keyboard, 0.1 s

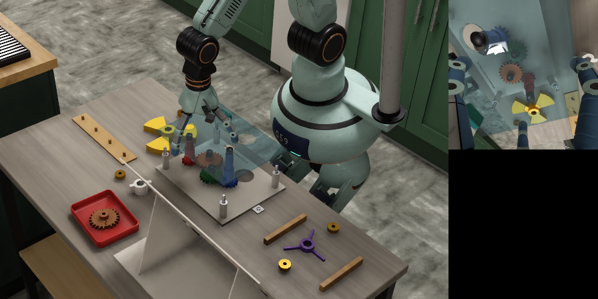R -44 1001 1305, 1 100 1, -98 1 18, 142, tips 0 -89 142, 73 42 144, -77 43 142. Base. Camera 1115, 1 63 78, 100 -2 0

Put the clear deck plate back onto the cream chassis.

> a1 f9 index 1 0 0
